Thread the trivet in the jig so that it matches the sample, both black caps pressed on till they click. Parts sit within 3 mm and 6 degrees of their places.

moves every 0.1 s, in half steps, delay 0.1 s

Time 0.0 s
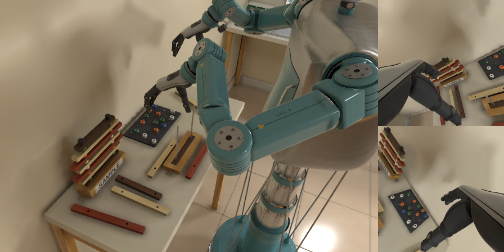C539 R511640524500600500401500510096t515488623i521606624m504606625e578623571 L495642442500600500599500490096t515512623i521394624m504394625e530611369

hold
Rm500498500
Ri498500500m500481499
Ri496500500m500456485
Ri495500500m501445462
Rm502458456
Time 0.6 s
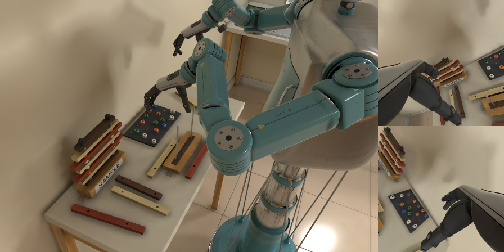C539 R511640524500600500401500510086t515488623i518605624m504573618e578623571 L495642442500600500599500490096t515512623i521394624m504394625e530611369

Ri498500500m502482468
Rm501496487
Rm500499494
Rm500500495
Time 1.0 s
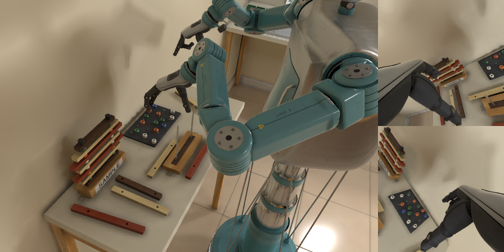C539 R511640524500600500401500510072t515488623i516605624m506544579e578623571 L495642442500600500599500490096t515512623i521394624m504394625e530611369

R500506500 L500506500e503516503
R500518500m500500498e499524496 L500518500e506546509
R500534500e499546494 L500536500e508574514
R500548500e499558494 L500550500e510588516
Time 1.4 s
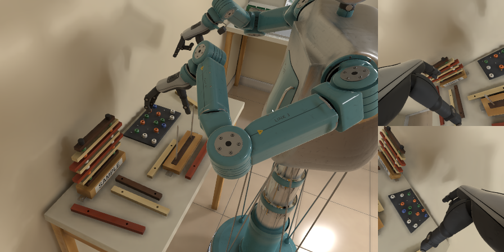C539 R511642524500600500401500510072t515488623i516605624m506544574e578625571 L495645442500600500599500490096t515512623i521394624m504394625e531615370

R498558500e501560496 L498558500e513592517
R500554500e501556496 L500552500e510582516
R500546500e497552497 L500544500e505572513
R500540500e495550497 L500542500e504568515
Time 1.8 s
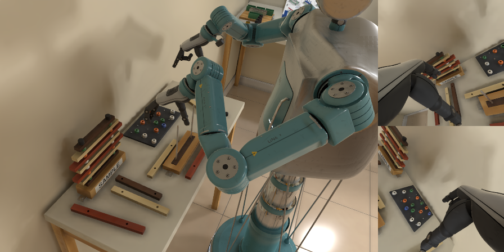C539 R511654524500600500401500510072t515488623i516605624m506544574e579637570 L495656442500600500599500490096t515512623i521394624m504394625e533634373

R500542500e495550495 L500544500e506572517
R500536500e493548496 L500536500e505570521
R500520500e489538497 L500520500e504558524
Re491520496 L502506500e503534518
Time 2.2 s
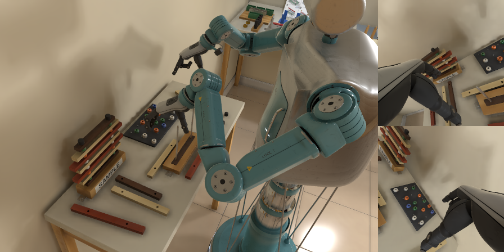C539 R511662524500600500401500510072t515488623i516605624m506544574e578648569 L495664442500600500599500490096t515512623i521394624m504394625e534649376

Le502510510
R502500500
L500502500
R500502500
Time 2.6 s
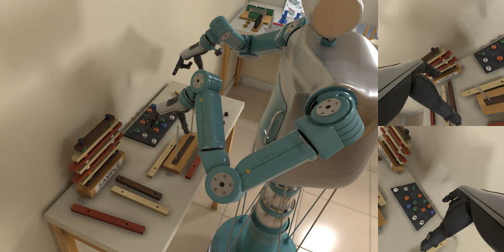C539 R511661524500600500401500510072t515488623i516605624m506544574e577650569 L495664442500600500599500490096t515512623i521394624m504394625e535653379

R498502499t500503501i500498501 Lt500498501i500502501m500503500
R491510496496502501500t500508501i499492501 L497506497500494500500t500492501i500508501m500508500
R479522491492504500500t500511501i499489501 L493514489500488498500t500489501i500511501m500512500
R460542481488506501500t500512501i500488501 L487526483500480498500t500488500i500513500m500512500
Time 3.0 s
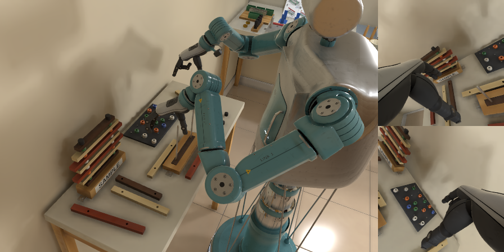C539 R510663523500600498401500511064t515493624i515600625m506544574e577651569 L494665442500600500600500493092t515507624i521400626m504399625e535653379

R444558475482508503500t500512500i500487500 L481536474500472498500t500488500i500511500m500512500
R435568471480510503500t500511500i500488500 L478544471501466496500t500488500i500511500m500512500
R430568470478512504500t500511500i500489500 L478546471501464496500t500486500i500512500m500512500
R430570468479512505500t500512500i500488500 L478544471500464498500t500487500i500511500m500512500
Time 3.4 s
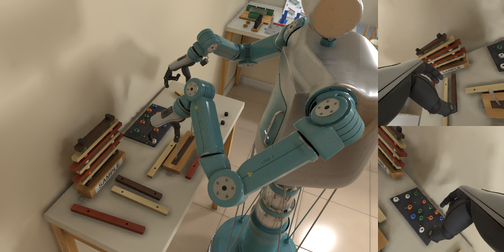C539 R496676517498599484402501518039t515509625i515582625m506544574e575659560 L490673436503600501599497517058t515490624i521417626m504417625e538657378

R432572468479512505500t500510500i500488500 L477544469500464498500t500489500i500512500m500512500
R432572468479512507500t500509500i500495500 L477544469501464498500t499500500i500501500m500501500
R430572468479512507500t500504500i500498500 L477544469501464498500t500493499i500506499m500502499
R430572468479510507500t500503499i500493499 L477544469501464498500t500498500i500503500m500503500
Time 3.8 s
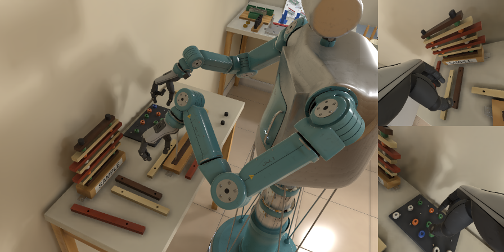C539 R483689511493596471403501525024t515519625i515573625m506544574e573664553 L486682430505600502592495539042t515482624i521425626m504424625e539659379

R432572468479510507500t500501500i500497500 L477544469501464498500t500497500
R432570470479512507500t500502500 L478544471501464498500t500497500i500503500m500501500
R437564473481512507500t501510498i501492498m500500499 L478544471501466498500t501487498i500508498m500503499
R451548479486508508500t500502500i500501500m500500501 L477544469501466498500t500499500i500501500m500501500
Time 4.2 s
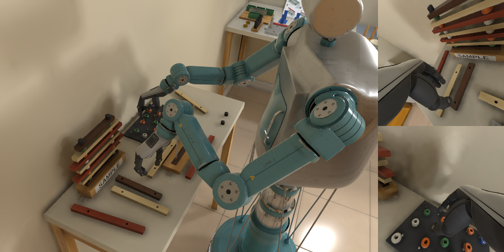C539 R469704504487590458405501532020t515522624i515570625m506544574e568668541 L481691424506600505579492561033t515477624i521430625m504428625e541661381

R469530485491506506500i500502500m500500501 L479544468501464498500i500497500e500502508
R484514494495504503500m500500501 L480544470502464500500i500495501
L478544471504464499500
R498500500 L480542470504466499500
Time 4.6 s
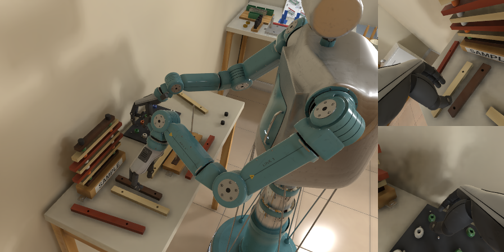C539 R463709501483587453407500536019t515523624i516570625m506544574e565668535 L476700417506600508560490579032t515477624i521429625m504429625e541662383

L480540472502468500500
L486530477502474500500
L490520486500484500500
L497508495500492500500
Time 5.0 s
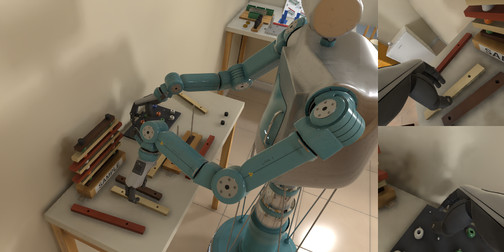C539 R463709501482587453407500536019t515523624i516570625m506544574e565668535 L473708412505599511541488590033t515477624i521429625m504429625e541662387

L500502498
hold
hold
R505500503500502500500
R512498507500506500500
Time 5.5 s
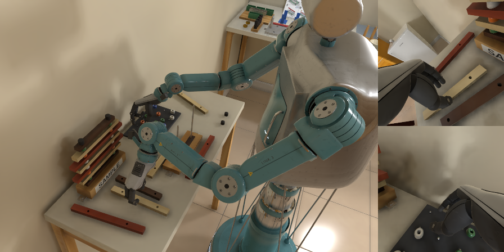C539 R463709501482587453407500536019t515523624i516570625m506544574e565668535 L473708412505599511540488591033t515477624i521429625m504429625e541662388

R524498514500512500500
R532498519500516500500
R527500516500516500500
R519502512500510500500
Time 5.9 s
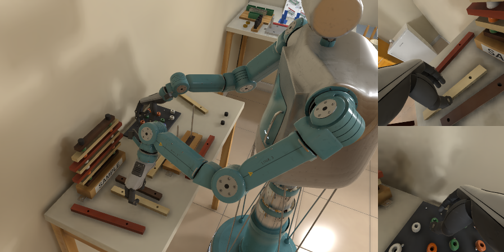C539 R468709504478587455410500544019t515523624i516570625m506544574e570671536 L473708412505599511540488591033t515477624i521429625m504429625e541662388

R509502504500504500500
R503502503500502500500
hold
hold
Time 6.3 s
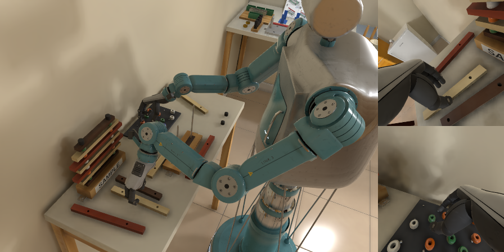C539 R469709505476586456412500547019t515523624i516570625m506544574e573673536 L473708412505599511540488591033t515477624i521429625m504429625e541662388

hold
R492504492
R486510485
R486520485
R489528488t500504500i500499500
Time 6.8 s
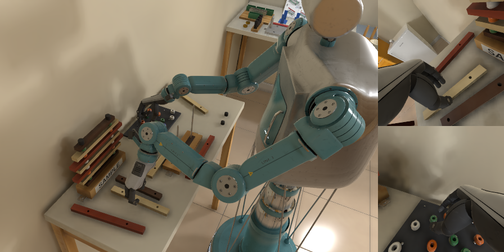C539 R468710504476586456412500547019t515523624i516570625m506544574e571673534 L473708412505599511540488591033t515477624i521429625m504429625e541662388

R495526495502500500500t500506500i500493500
R498518499i500490500
R500510500t500505500i500496500
Rt500504500i500496500
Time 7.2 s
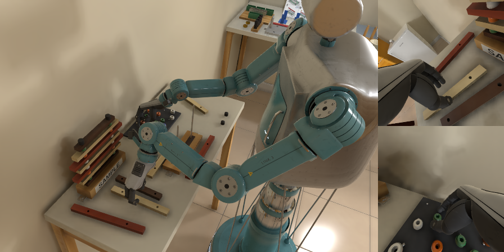C539 R466715502477587456412500547011t515528624i516565625m506543574e570673532 L473708412505599511540488591033t515477624i521429625m504429625e541662388

Rt500502500i500499500
Rt500505499i500494499m500500499
Rt501514496i502486496m500500497
Rt501521493i503480493
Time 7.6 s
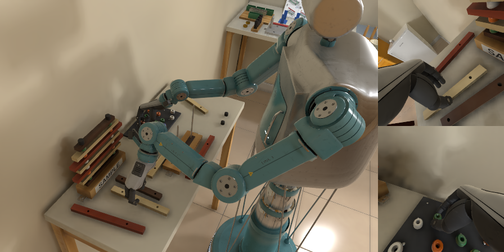C539 R466715502477587456412500547008t516529625i516562625m506543574e570673532 L473708412505599511540488591033t515477624i521429625m504429625e541662388

Rm500500497
R498500500i502484494m500500497
R498486500t500512497i501491497m500500497
R500470498t500506499i501496499m500500497e499494511
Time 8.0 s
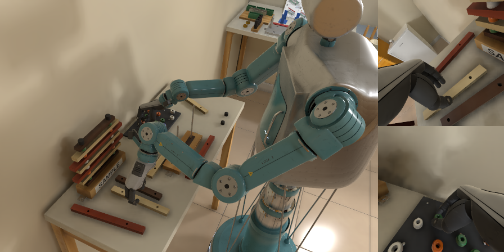C539 R466715502477587456412500547004t516532624i516558625m506544570e570673532 L473708412505599511540488591033t515477624i521429625m504429625e541662388

R510450489m500500497e502496514
R521438476t501505499i501496499m500500497
R535432460t501504499i500497499
R548432446
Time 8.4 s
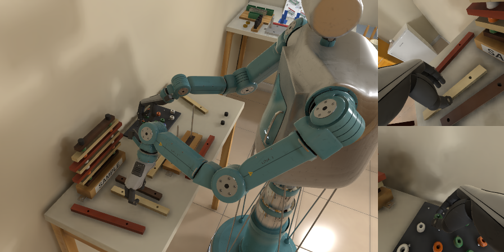C539 R468706500476587456412500547006t515531625i516560625m506544567e570672534 L473708412505599511540488591033t515477624i521429625m504429625e541662388

R557432440
R557430440m500500501
R555428440t501505499i501495499
R553426443500500500500t501506498i501494498m500501500e489498490
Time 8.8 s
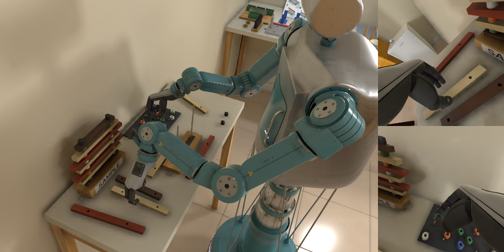C539 R479692488476587456412500547006t515531624i516560625m506544566e574675530 L473708412505599511540488591033t515477624i521429625m504429625e541662388

R553426443t500507498i501493498m500501498e477488498
R554426445e466482496
R554430437t500509498i501491498m500500498e453472495
R552438429t501511497i501490497e441462497
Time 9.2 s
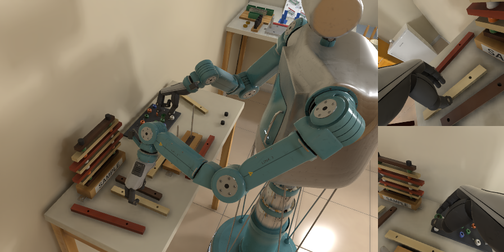C539 R490676477476587457412499548006t515532624i516560625m506545565e570673529 L473708412505599511540488591033t515477624i521429625m504429625e541662388

R549452425m500500498e436456492
R543466427t501508498i501492497e446464477
R531488444t501506498i501494498e472484472
R518502466t501504499i501496499m500500501
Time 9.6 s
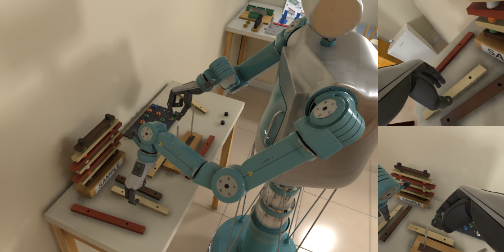C539 R501666462476587457412499548005t515532624i516559625m506545563e558666526 L473708412505599511540488591033t515477624i521429625m504429625e541662388

R507508486i500497499m500500503
Rm500499504
Rt500504499
R500500500m500500502
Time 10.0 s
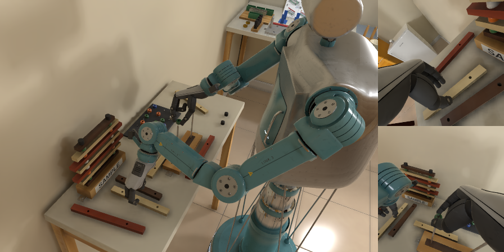C539 R503666457476587456412500548006t516531624i516560625m506544565e557666523 L473708412505599511540488591033t515477624i521429625m504429625e541662388

hold
R500502500t500504499i501494499
R498508499t500505499
R498514499
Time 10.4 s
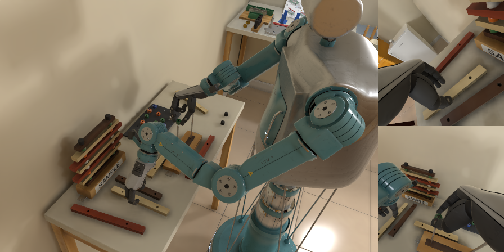C539 R503666457476587456412500547006t516532624i515560625m507544567e558666523 L473708412505599511540488591033t515477624i521429625m504429625e541662388

R498518500t500504499i500495498
R498524500498500500500
R498532500i501496499
R500548500
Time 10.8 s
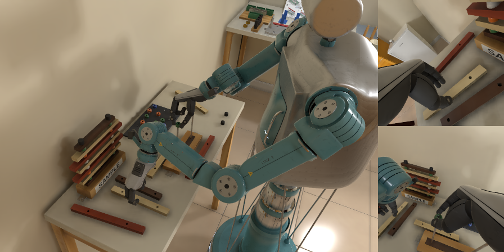C539 R502670457476587456412500547006t515531624i516560625m507544567e559667524 L473708412505599511540488591033t515477624i521429625m504429625e541662388

R500566500m500500501
R502582500e532518519
R500586500500500500500
R500588500
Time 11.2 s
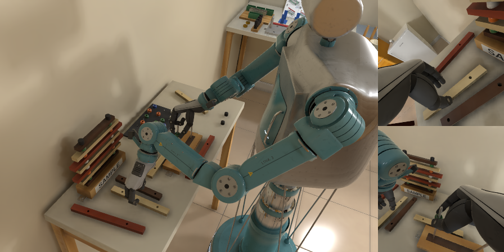C539 R502683457476586456412500547006t515531624i516560626m507544568e565671527 L473708412505599511540488591033t515477624i521429625m504429625e541662388

R500588500
R500586500e527512508
R500580502
R500566502t501502500i500498500
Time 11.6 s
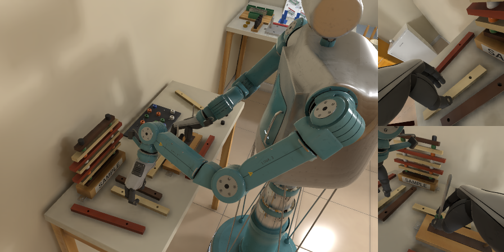C539 R502701457476587456412500547006t515531624i516560626m507544568e572674529 L473708412505599511540488591033t515477624i521429625m504429625e541662388

R502544500t499500500i500499500
R501522498t500499500i500501500
R500508498t500498500i500502500
R500502500t500498500i500503500
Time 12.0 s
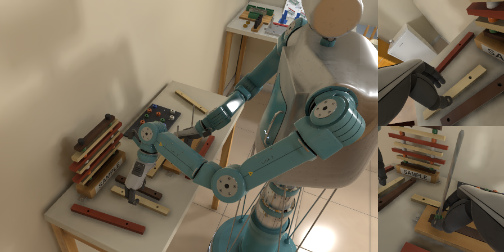C539 R502712457476586456412500547007t515530624i516561626m507544568e575676528 L473708412505599511540488591033t515477624i521429625m504429625e541662388

Rt500497500i500503500
R504494507t500493500i499508500m500500502
R508486516t500495500
R513474526m500500502
